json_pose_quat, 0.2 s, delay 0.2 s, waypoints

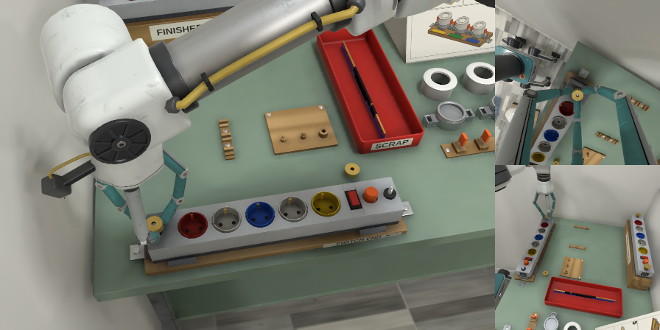R 475 185 73, 0 -1 -100, 99 -12 0, 19, tips 0 -16 199, 13 8 199, -14 8 198. Camera 125 138 645, 58 -14 -80, -27 -96 -2
{"arm": {"position": [0.475, 0.185, 0.073], "rotation": [0.003, 0.749, 0.662, -0.002], "gripper": 0.019, "thumb": [0.000, -0.016, 0.199], "index": [0.013, 0.008, 0.199], "middle": [-0.014, 0.008, 0.198]}}

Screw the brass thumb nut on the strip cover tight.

{"arm": {"position": [0.476, 0.184, 0.073], "rotation": [-0.001, 0.912, 0.410, 0.001], "gripper": 0.004, "thumb": [0.000, -0.011, 0.197], "index": [0.005, 0.005, 0.196], "middle": [-0.007, 0.003, 0.196]}}
